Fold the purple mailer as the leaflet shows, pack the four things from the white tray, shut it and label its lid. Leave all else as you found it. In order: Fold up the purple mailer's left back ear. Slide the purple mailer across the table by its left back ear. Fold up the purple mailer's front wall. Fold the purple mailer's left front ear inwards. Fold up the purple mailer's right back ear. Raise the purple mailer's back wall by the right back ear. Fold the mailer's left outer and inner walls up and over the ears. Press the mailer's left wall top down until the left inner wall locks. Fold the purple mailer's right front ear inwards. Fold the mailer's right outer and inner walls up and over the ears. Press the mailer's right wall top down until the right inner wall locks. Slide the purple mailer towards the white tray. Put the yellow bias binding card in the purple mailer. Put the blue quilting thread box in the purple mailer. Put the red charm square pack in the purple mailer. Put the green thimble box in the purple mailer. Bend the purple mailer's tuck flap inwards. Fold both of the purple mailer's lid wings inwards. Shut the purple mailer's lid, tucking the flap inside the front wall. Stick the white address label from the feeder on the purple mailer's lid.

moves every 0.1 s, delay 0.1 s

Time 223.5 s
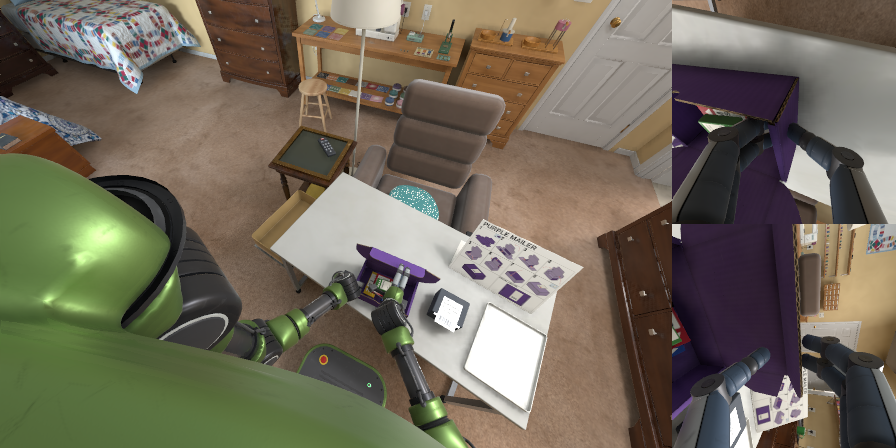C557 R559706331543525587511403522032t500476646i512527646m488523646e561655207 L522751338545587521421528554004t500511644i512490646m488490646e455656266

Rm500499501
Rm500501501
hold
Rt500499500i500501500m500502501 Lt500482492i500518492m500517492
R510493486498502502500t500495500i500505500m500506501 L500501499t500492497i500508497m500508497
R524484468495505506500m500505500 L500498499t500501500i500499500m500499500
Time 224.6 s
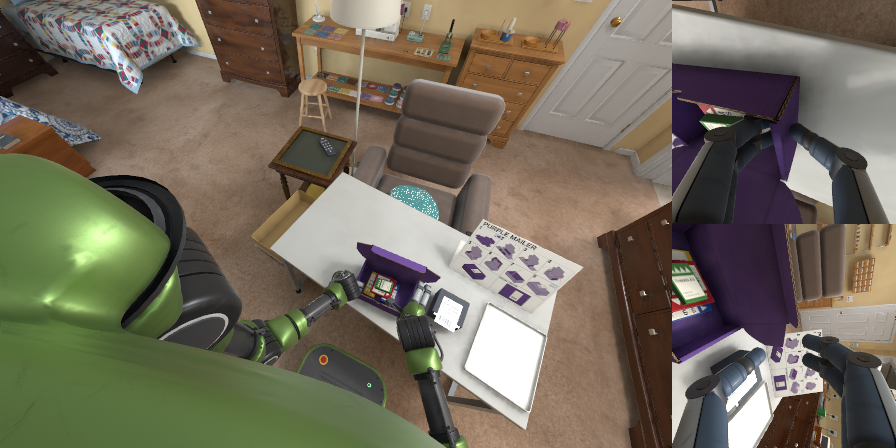C557 R571698310545548576531412537040t500471646i512528647m488527647e560651189 L522751338545587521421528554011t500515645i512486647m488486646e454656266

R518542496477504535500 Lt500513501
R525544525482502536500 L499490500t500507501
R535539545486501535500 L500477500
R547527554491501532500 L500462500
R556514555494502530500 L500453499
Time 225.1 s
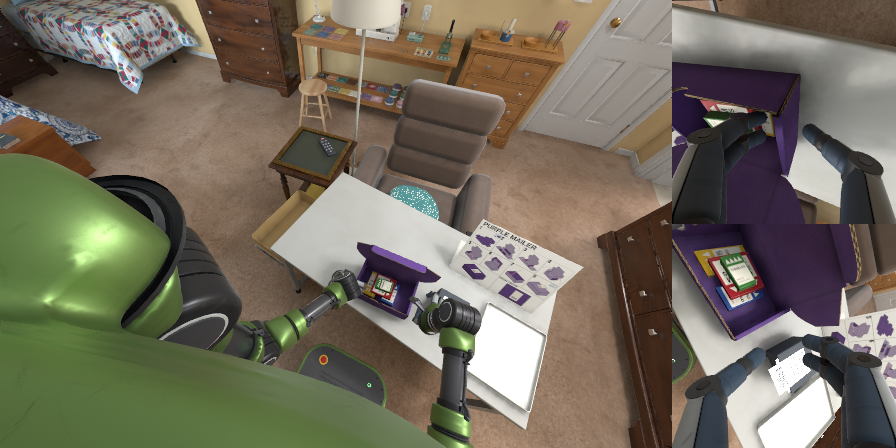C557 R580714308517582555566449556040t500471646i512528647m488528647e552655207 L522748338545587521421528554039t500529646i512473647m488473646e453656265

R563501550497502528500 L499446507500492494500
R566490544499503526500 L496441518499481486500
R554487531500502519500 L492442525497471480500
R533489518 L487447527494466477500
L483457523491464477500
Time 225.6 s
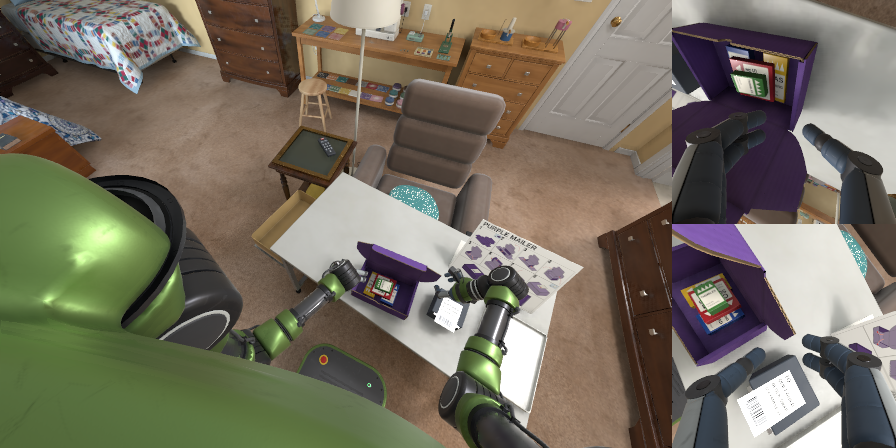C557 R602716328486585550581480556040t500471646i512528647m488528647e572653241 L521727342551582527417538540040t500529646i512472647m488472646e448656259

L479467518488463478500
R500499499 L477478511485463480500
L477487507483463481500
L479494501480464483500
L481499497478465483500
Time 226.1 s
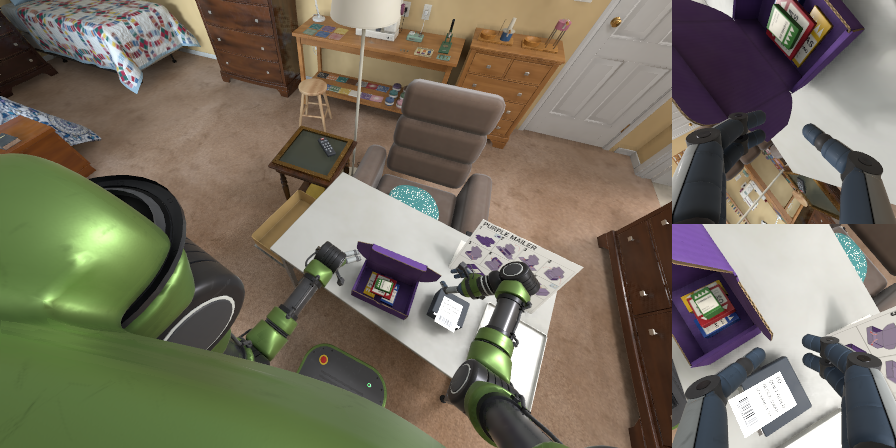C557 R606714330483585550582483555040t500471646i512528647m488528647e576651245 L514714349555572543424565489040t500529646i512472647m488472646e449655256

L486503497476467484500
L491506501474468485500
L499509512472469486500
L507510525470470487500
L514509538468471488500
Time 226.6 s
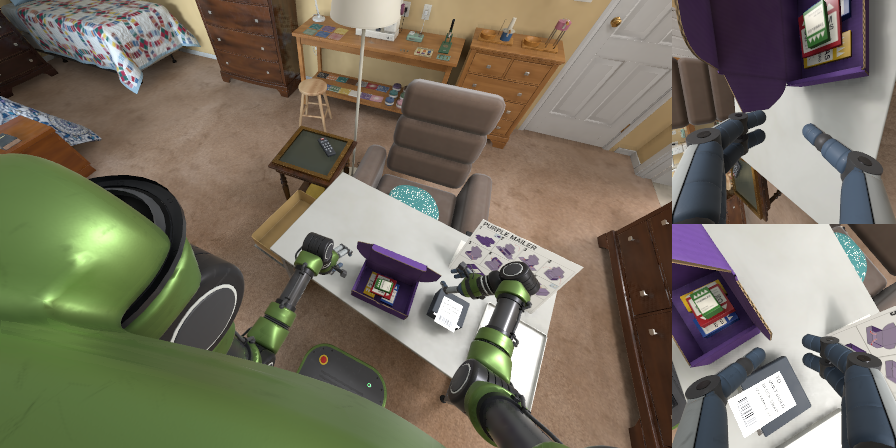C557 R606715330483585550582483555040t500471646i512528647m488528647e576651245 L509715350551574544457566438040t500529646i512472647m488472646e453656258

L519505548466473489500
L521497552464476490500
L521489553463478491500
R499499499 L516486541470484494500
L509488524481491497500
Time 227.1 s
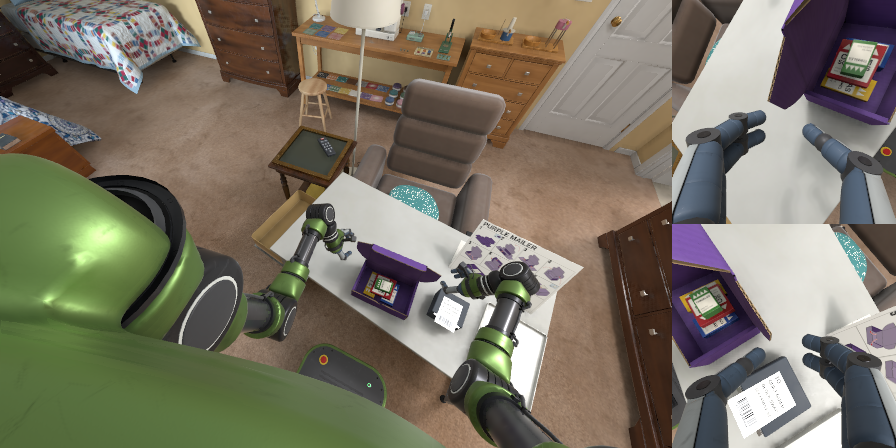C557 R606715330483585550582483555040t500471646i512528647m488528647e576651244 L516717367549583525495531405040t500529646i512472647m488472646e463654288

hold
hold
hold
hold
R486507507497497503500 L511507493496501500500
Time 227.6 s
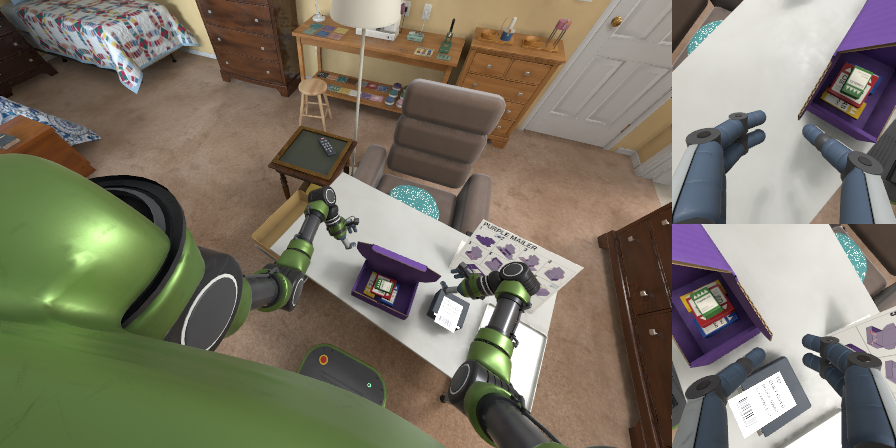C557 R606715330483585550582483555040t500471646i512528647m488528647e576651244 L518714373550585514504514401040t500529646i512472647m488472646e466650300

R474513514494494506500 L522514486491503501500
R469515518491493509500 L528515483488504502500
R473512515489494510500 L527511486488504502500
R482506509491496508500 L518506490491503502500
hold
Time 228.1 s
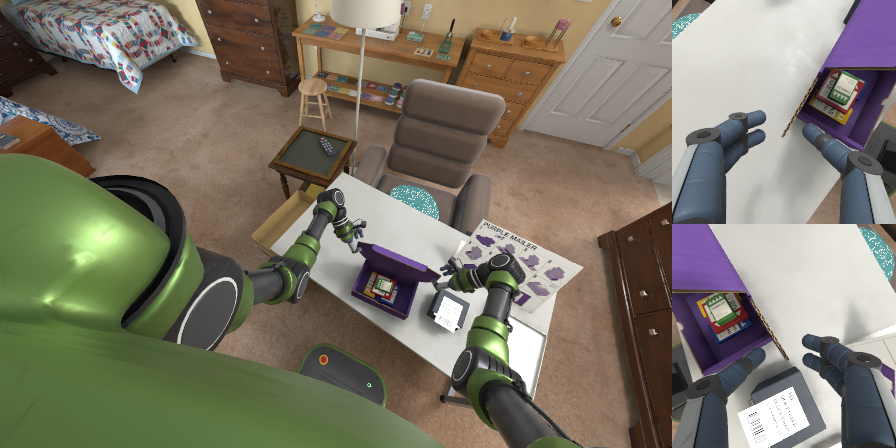C557 R597719334473587542579495561040t500471646i512528647m488528647e579648252 L526719369549587503500504400040t500529646i512472647m488472646e470648305

hold
hold
hold
hold
hold
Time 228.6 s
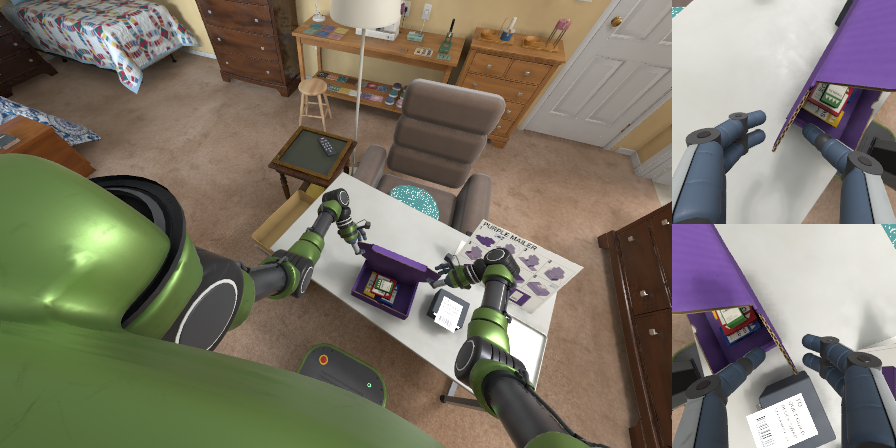C557 R595720335469588537578501563040t500471646i512528647m488528647e580646256 L528719367548588499499499400040t500529646i512472647m488472646e472647308

R500500500
L500499500
L499499500
hold
hold
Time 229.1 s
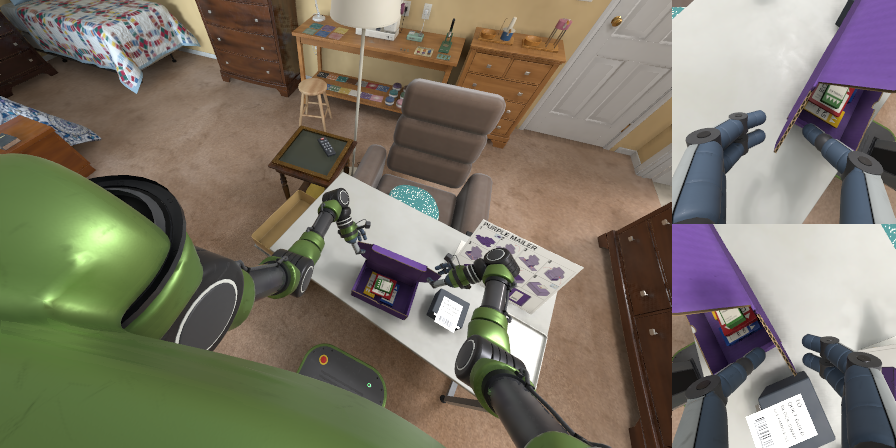C557 R595720335469588537578501563040t500471646i512528647m488528647e580646256 L528720368548588499499499400040t500529646i512472647m488472646e472646308

hold
Rt500505500i500495500m500496500 Lt500495500i500504500m500503501
Rt500506500i500494500m500495500 Li500505500m500504501
Rt500506500m500495500 Lt500494500i500505500m500505500
Rt500506500i500494500m500495500 Lt500494500i500505500m500506500
Rt500506500i500494500m500495500 Lt500494500i500505500m500506500
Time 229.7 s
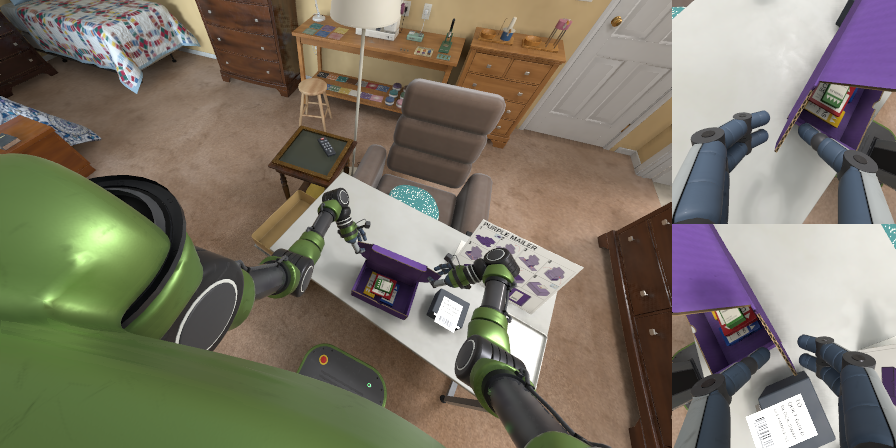C557 R595720335469588537578501563030t500476646i512523647m488524647e580646256 L528720368548588499499499400031t500525646i512476647m488476647e472646308

Rt500506500i500494500m500495500 Lt500494500i500505500m500505500
Rt500506500i500494500m500495500 Lt500494500i500505500m500506500
Rt500506500i500494500m500495500 Lt500494500i500505500m500506500
Rt500506500i500494500m500495500 Lt500494500i500505500m500506500
Rt500506500i500494500m500495500 Lt500494500i500505500m500506500
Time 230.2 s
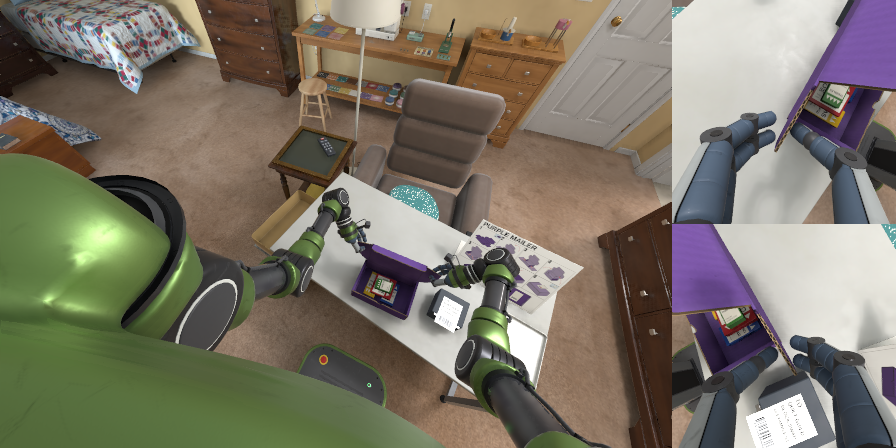C557 R595720335469588537578501563014t500485646i512515647m488517647e580646256 L528720368548588499499499400015t500516646i512483647m488484647e472646308

Rt500506500i500494500m500495500 Lt500494500i500505500m500506500
Rt500506500i500494500m500495500 Lt500500499i500505500m500506500
Rt500502499i500496499m500499499 Lt500501499i500505500m500501499
Rt500509495i500494496m500492496 Li500505500
Rt500518490i500488493m500485493 Li500506500
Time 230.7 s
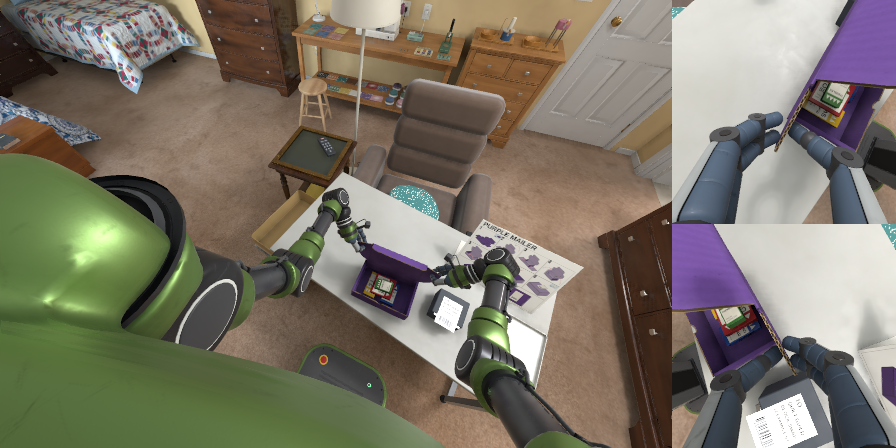C557 R595720335469588537578501563003t500490646i512506647m488514647e580646256 L528720368548588499499499400006t500513646i512491647m488489647e472646308

Rt500523486i500484492m500480491 Lt500494498i500503498m500506498
Lt500486494i500509495m500514495
Rt500521488 Lt500478489i500513492m500520492
R499499498500501500500t500520489 L499499498500499500500t500478488i500513493m500520491
R497500495500508500500i500485492 L498500495500491500500
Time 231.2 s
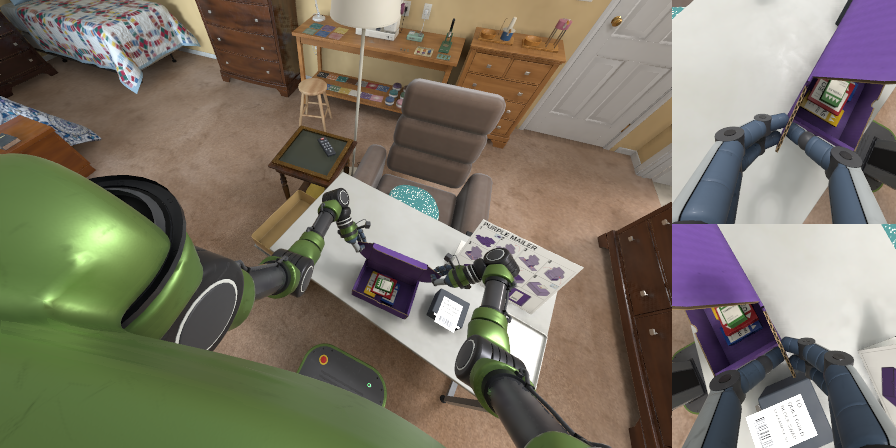C557 R595720335469588537578501563000t500493644i512505645m488511646e580646256 L528720368548588499499499400000t500509644i512497644m488491646e472646308

R494500492500517500500 L497501491500483500500t500480489
R491500488500525499500 L497500486500475500500
R487500486500529500500 L497500482500471500500
R485500486501530500500 L499500479501470499500
R483500488501529500500 L501500478501470499500
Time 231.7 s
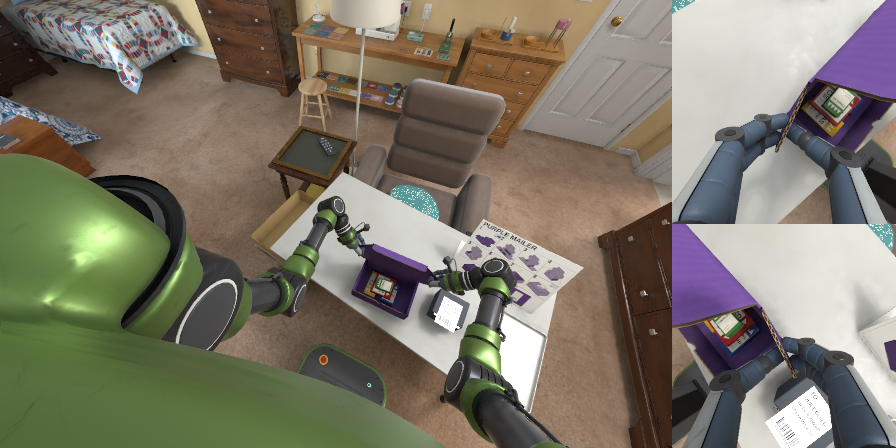C557 R593720333479588543590500544000t500493644i512505645m488512646e574651246 L527720365547588510521500402000t500509644i512497644m488491646e468651297

R481500491501527500500 L504500479501473499500m500520490
R480500494501525500500 L507500480500475499500
R478500497501524500500 L511500482500476499500
R478500500501524500500 L513500483500476498500i500515492m500517492
R478500502502525500500i500481491m500484493 L515500484501475498500
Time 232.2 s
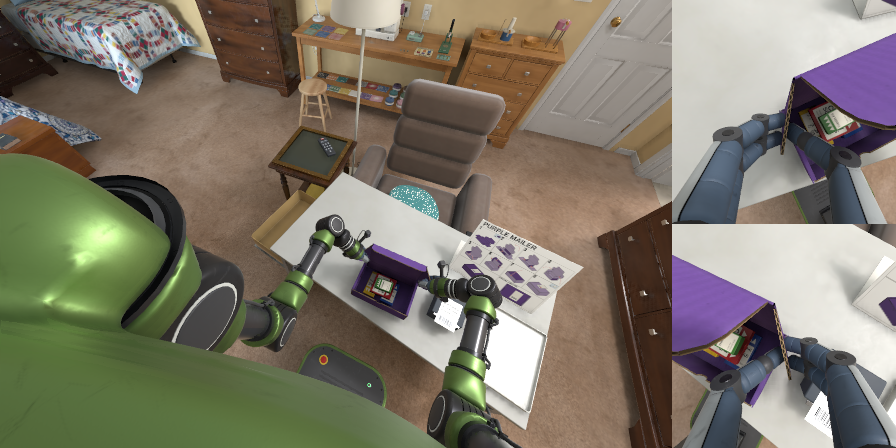C557 R586720330498588548600499505000t500494644i512507646m488509645e563656231 L529720358539588528558501419000t500508644i512494645m488494645e462656280

R478501502504524500500 L515501484502475497500i500518491m500515493
R479504498509522498500i500478489m500488494 L511504482507477495500
R480508492514519496500 L505508479512481491500t500482490i500521490m500513494
R482511485519513493500 L499511477517487489500
R484514481522506491500t500518490i500479491m500490496 L494514476520494488500
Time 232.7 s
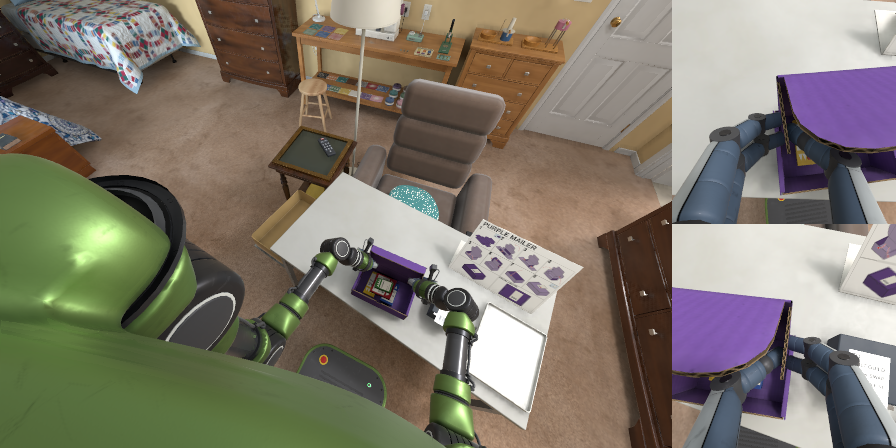C557 R580721329517582554596498473000t500494644i512510646m488507644e556656218 L533721352532582547581502441000t500508644i512491645m488496645e456656267

R487517480522500489500i500478490 L492517477522500489500i500521491m500511495
R489519479522496488500 L490519479523504490500
R490521480522494487500i500475489 L490522480525506491500
R491524480523493486500 L490524480526506491500i500522490
R492527482523493484500 L490527482527506491500
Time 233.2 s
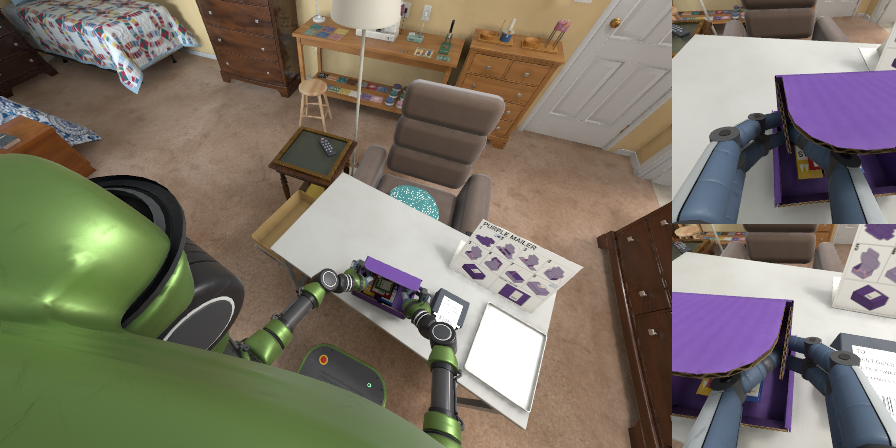C557 R576726323527561574595494471000t500494644i512511646m488507645e551654203 L530726346542561567582506443000t500508644i512491646m488496645e447655255

R493529483523494484500i500477490m500491496 L490529484527506492500i500520491
R495530485523494483500 L491530486527506493500
R496529488523495483500 L493529489527505493500i500522489
R497526491520497485500i500476489 L495526492524503493500i500524488
R497521495517498488500 L497521494520502494500i500522490m500510495
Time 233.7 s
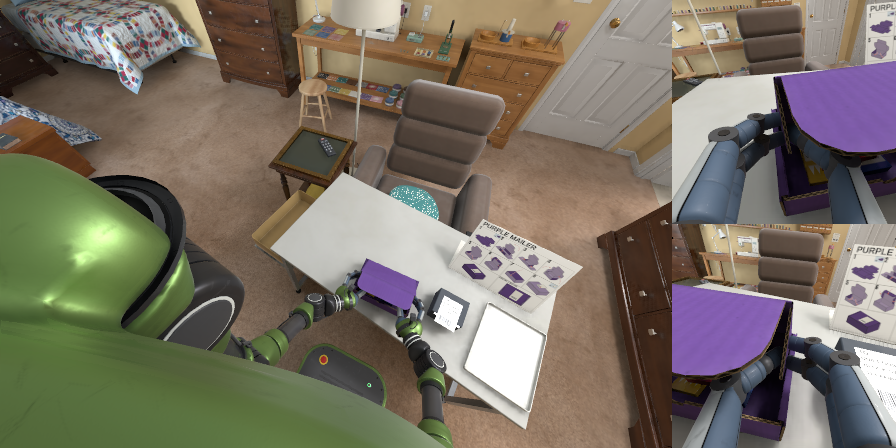C557 R574736317530528591595483474000t500494644i512511646m488507645e551655207 L526736340553528580580517442000t500508644i512490645m488496645e449655257

R498518497514499491500 L499518496516501495500
R498515497512499493500i500475488 L500515497514501496500i500523489
R499510498508500494500 L500509498510500497500
hold
Ri500474487
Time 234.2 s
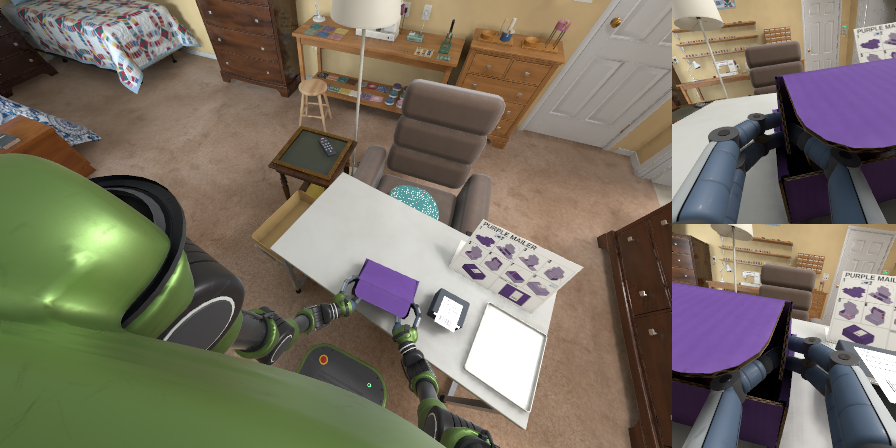C557 R573743314532504595593477470000t500494644i512510646m488506645e559656225 L525743338555504584581523446000t500508644i512491645m488496645e461656274

hold
R498500500500499499500
Li500524488
hold
hold
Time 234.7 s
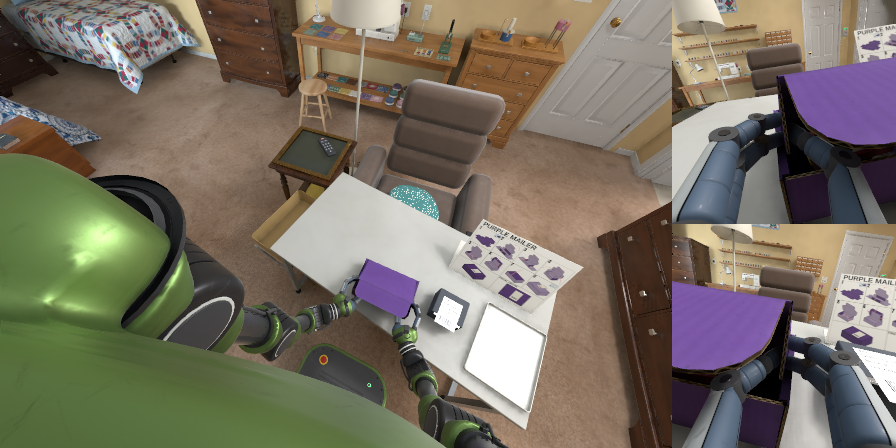C557 R573743314532503595592477470000t500494644i512510646m488506645e560656228 L525743338554503584581523446000t500508644i512491645m488496645e463656276

Rt500510495i500486494m500496498 Lt500491496i500512495m500505498
Rt500499500i500499500m500499500 Lt500499500i500501500m500501500
Rt500498500i500501500m500501500 Lt500501500i500499500m500499500
Rt500497500i500502500m500503500 Lt500503500i500498500m500497500
R499500500t500497500i500503500m500504500 L501500499t500504499i500497499m500496499
Rt500491500i500507500m500509500 Lt500509500i500492500m500489500
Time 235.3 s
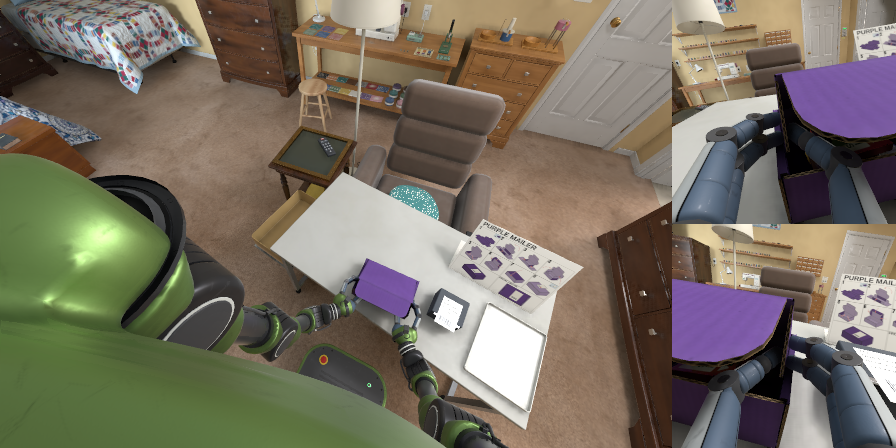C557 R573743314531503595592476470003t500491645i512513646m488509645e560656228 L525743338555503584581523446002t500510644i512488646m488493646e463656276

Rt500490501i500509500m500510501 Lt500508501i500491501m500486501
Rt500491501 Lt500507501i500491501m500489501
Ri500502500 Lt500504501i500497501m500495501
Ri500499500
Ri500498500 Li500502500
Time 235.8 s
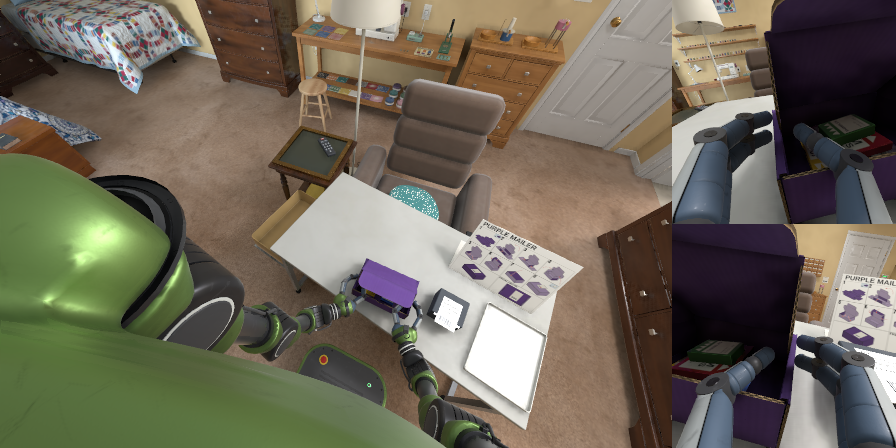C557 R573743314531503595592476470023t500480646i512522647m488519646e560656228 L525743338555503583581524446024t500520645i512479646m488480646e463656276

Rt500499500
Li500501500
hold
R498499495500499500500 L497499495500501500500
R495497487500497500500 L493497488500503500500
R492496479500496500500 L488495481500504500500
R489495472500495500500 L484494476500505500500
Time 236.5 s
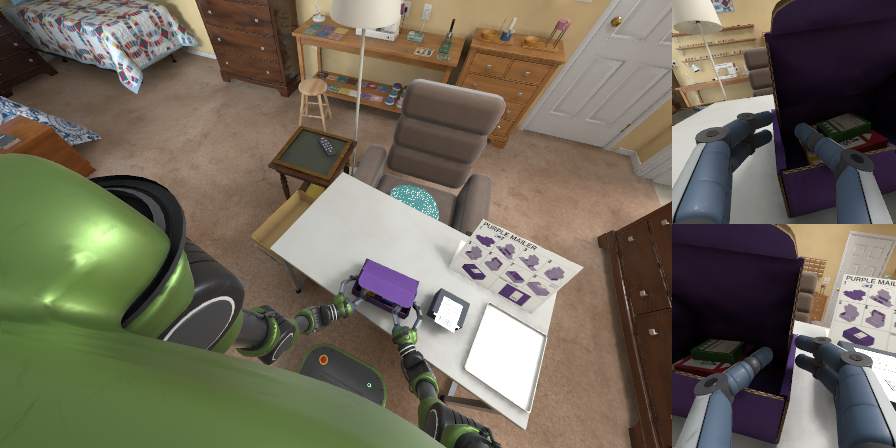C557 R572743312529503596593476472024t500479646i512520647m488519646e559656226 L524743336556503583580524445023t500521645i512480646m488480646e461656274

R492494470500495500500 L481494476500505500500
R497494472 L480495480
R507494475 L476495490501502500500
R518494477 L471494500
R527492480 L467492509
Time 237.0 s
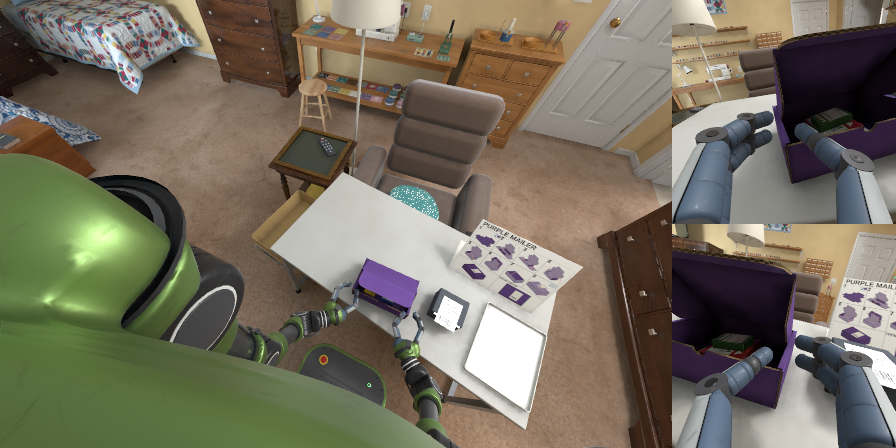C557 R571740302524503597594476477024t500479646i512520647m488519646e553656216 L516740329561503579577524441024t500521645i512480646m488480646e455656263

R532490482 L466489514
R528490486500500500500 L472490514
R519493491 L482493509
hold
L497498501500500500500
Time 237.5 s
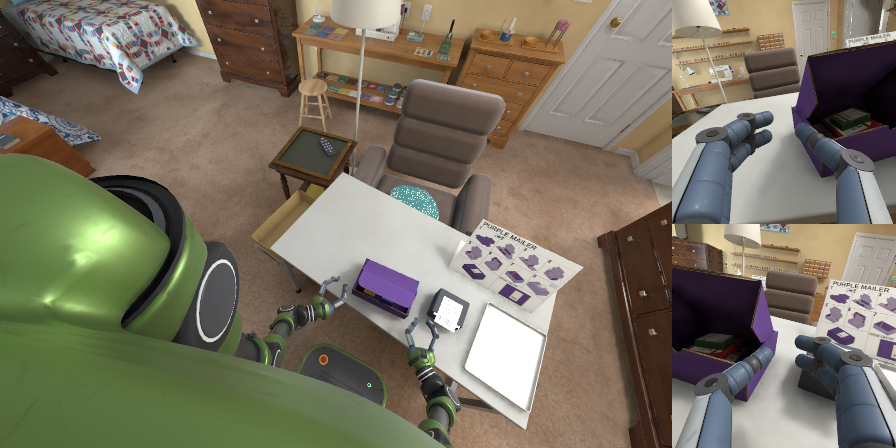C557 R581737296524503597594476477024t500479646i512520647m488519646e548656216 L506737333561503579576524440024t500521645i512480646m488480646e457656258

hold
hold
hold
R506480512498493497500t500496500i500504500m500505501 L496488519510504507500t500497500i500504500m500504500
R513461524495485494500t500490500i500510500m500511501 L492477539519508514500t500496500i500505500m500505500
R519443534491480491500 L488471553526512521500t500496500i500505500
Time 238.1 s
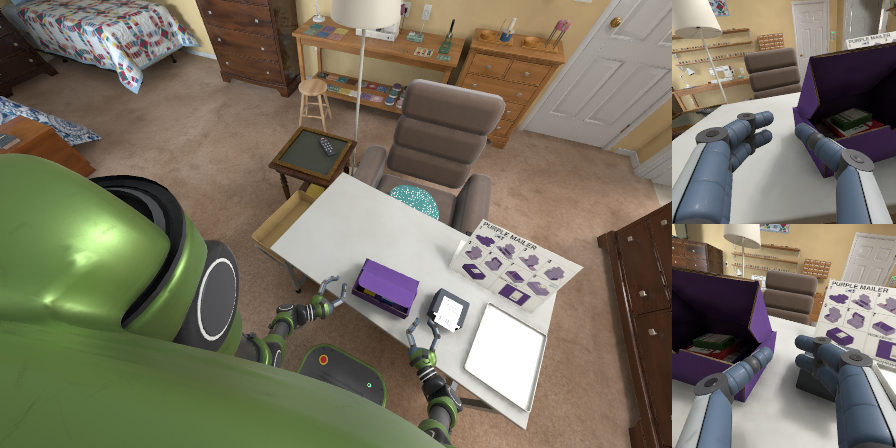C557 R582736297523504597595475479025t500478646i512521647m488520646e548656216 L505736334562502579576526440023t500520645i512481647m488481646e458656258

R520436537486478488500m500507500 L488473553528515525500t500496500i500505500m500505500
R512433538484479485500 L493482547526518527500t500496500i500505500m500505500
R502432538484480483500 L500490539523522528500t500496500i500505500m500505500
R487433536486481481500 L509493536521524528500t500496500i500505500m500505500
R473435534487481481500 L517492536520527527500t500496500i500505500m500505500
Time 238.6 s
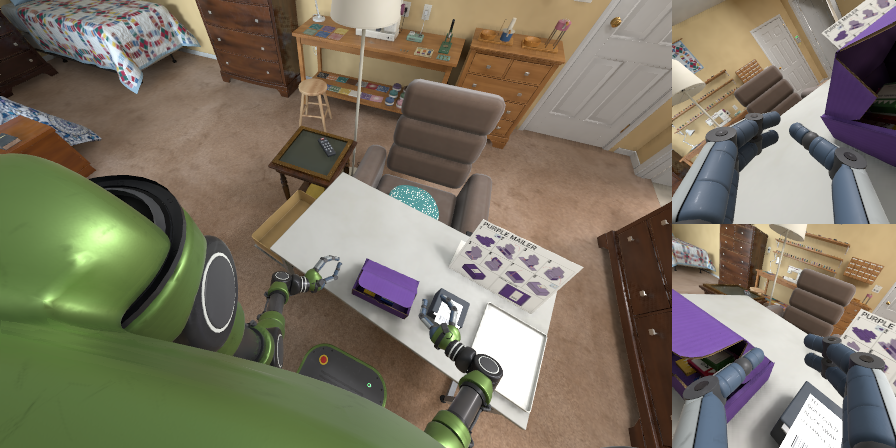C557 R587712311496520598591459512044t500469646i512530647m488530647e544655211 L502727353578499563547568443009t500514645i512488647m488488647e458656266

R458442529486482481500 L526488538521528526500t500496500i500505500m500505500
R447451522483484481500 L533484540521529524500t500496500i500505500m500505500
R439471510477487481500 L539480541522529523500t500496500m500504500
R435490499472491480500 L543477540522529523500i500501500m500501500
R436503492470495477500 L546478537522529523500t500495498i500505498m500505498
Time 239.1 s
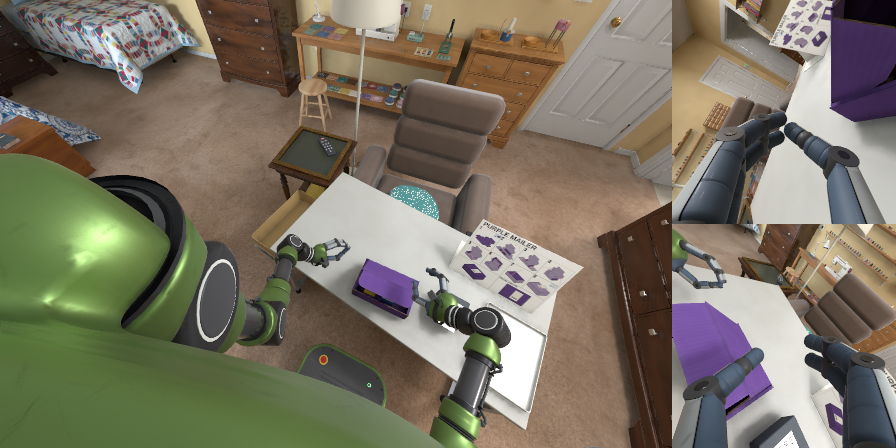C557 R571692322482545587571445544044t500469646i512530647m488530647e549655207 L513723368594516532498591459000t500508645i512495647m488495647e458655282

R439507490471499473500 L548480533521529524500t500487494i500511495m500511495
R440499491477504469500 L549489524518529524500t500480488i500517491m500517491
R440490493484507467500 L549499513515529524500t500485492i500513494m500513494
R451486495491507473500 L549510499511530525500t500492496i500507497m500507497
R469488496 L549517486508531526500t500499500i500501500m500501500
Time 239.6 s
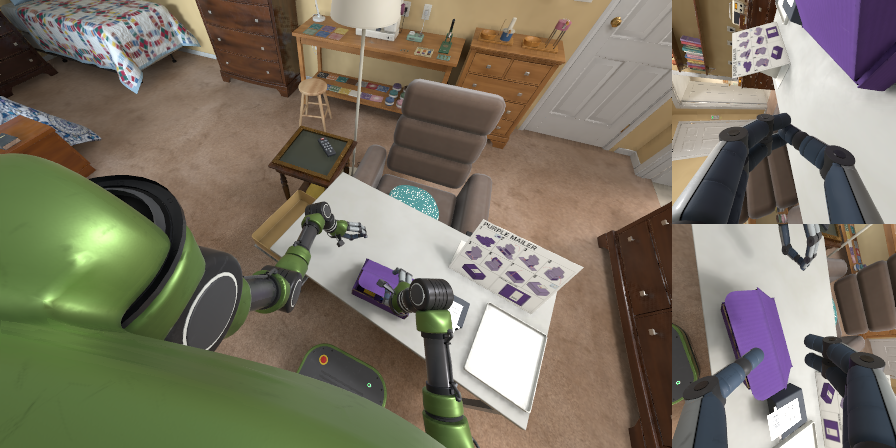C557 R548694319501576565551443565044t500469646i512530647m488530647e558656210 L530718379592539503461592490000t500503643i512499645m488499645e467650301

R486494497499502493500 L547520475506533527500t500502501i500499500m500499500
L545519467504533526500
L534514470503526521500
R500499499 L520507480502516513500
hold
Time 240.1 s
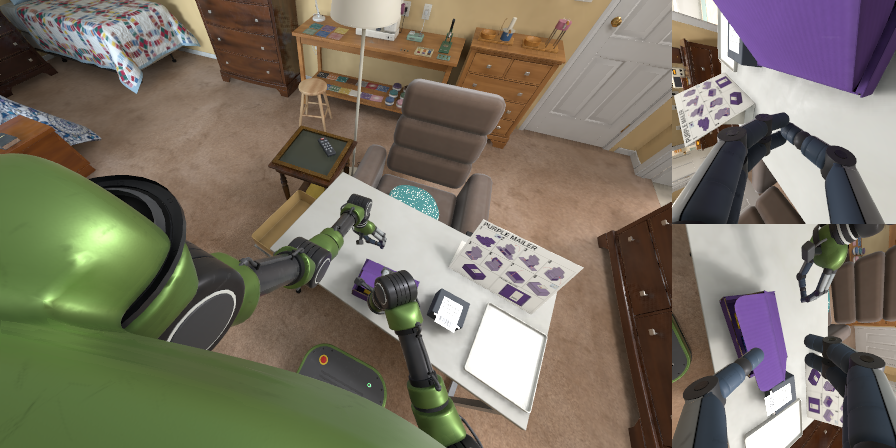C557 R539690318520577561543438565044t500469646i512530647m488530647e559656214 L550726370564571471434571525000t500505644i512497646m488497646e485640314

hold
hold
L499499499
hold
Lm500501500
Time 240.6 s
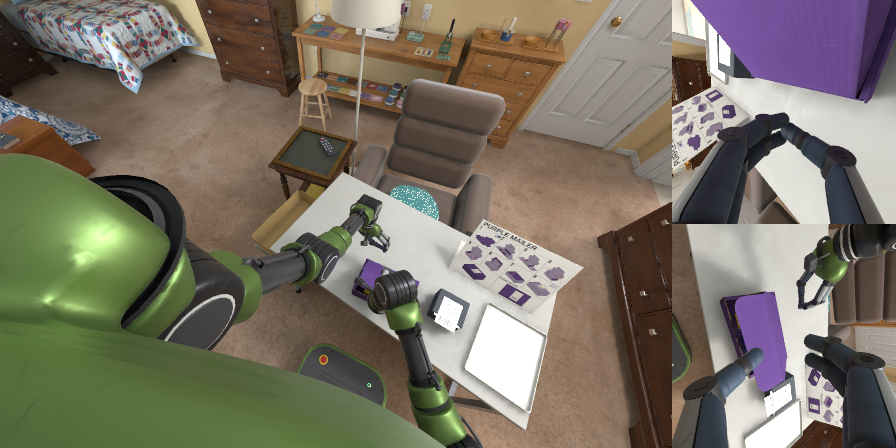C557 R539690318519577561543438565044t500469646i512530647m488530647e559656214 L551727368558574467432567530000t500505644i512497646m488497646e488639315

R501500498 L500499498
L500499498
Li500501500
hold
hold
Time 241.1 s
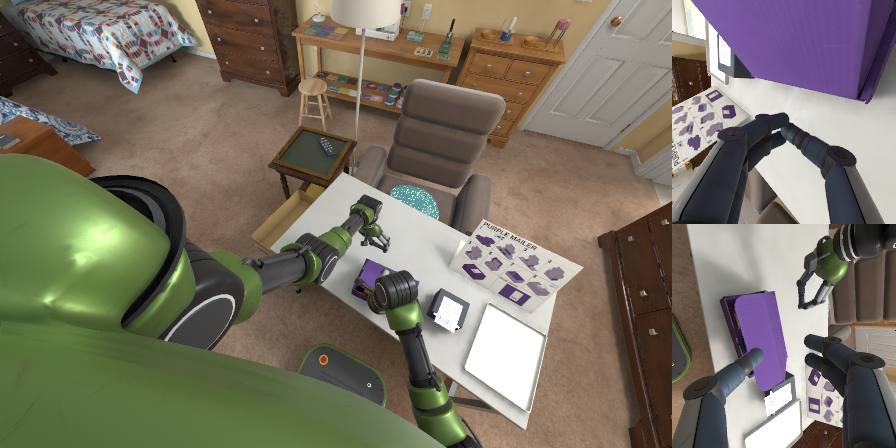C557 R539690318519577561543438565044t500469646i512530647m488530647e559656214 L551727368559574467432567530000t500505644i512497646m488497646e487639314

R500501499 L500500499t500499500m500502500
R500506499e500506501 L500505499i500502499m500502499e502504503
R500514499e500515501 L500514499e501513503
R500523499e500523501 L499523499m500501499e502520503
R500530499e500526500 L499530499e503522505
R499531499e500527500 L499531499e503522505
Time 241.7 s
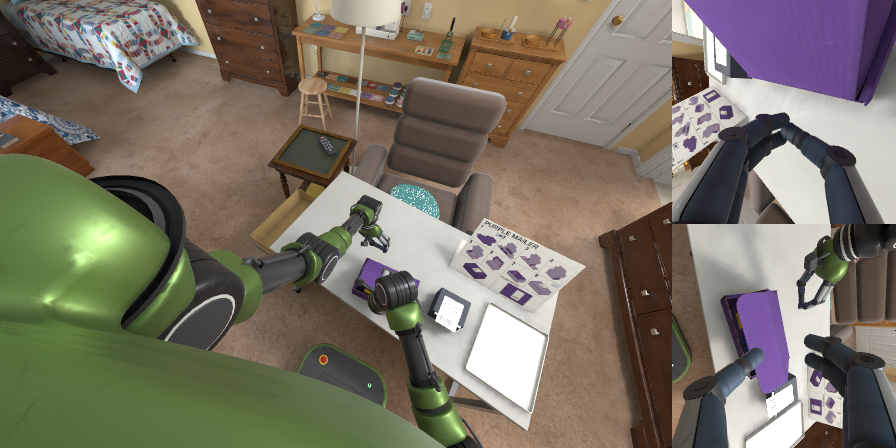C557 R539691318519577561543438565044t500469646i512530647m488530647e559656214 L552728368558574467432567530000t500505645i512497646m488497646e488638315

R499529499e500527500 L500529499e503523504
R499525499e500527501 L500524499e501526501
R500518499e499525502 L500517499e498527498
R500509499
hold
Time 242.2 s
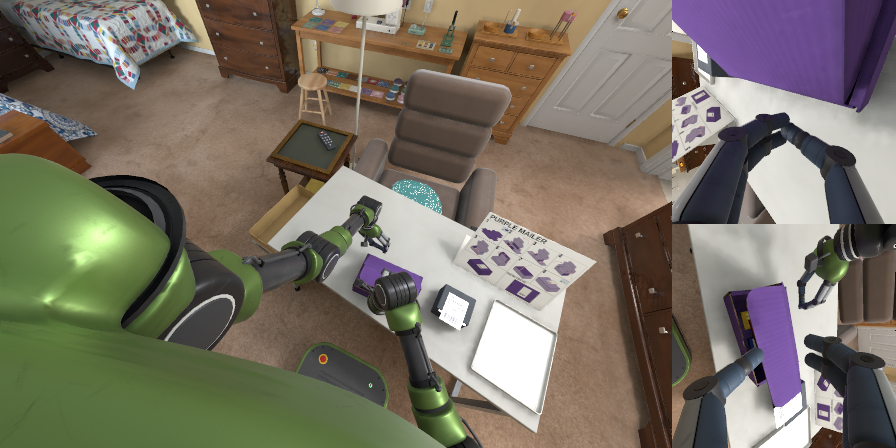C557 R539692317519577561543438565044t500469646i512530647m488530647e559656214 L552729368559574467432567530000t500505645i512497646m488497646e488638315

hold
hold
R507506518492499498500 L507512491
R514511534486498496500 L513523484499500500500
R514509534486498497500 L513526481
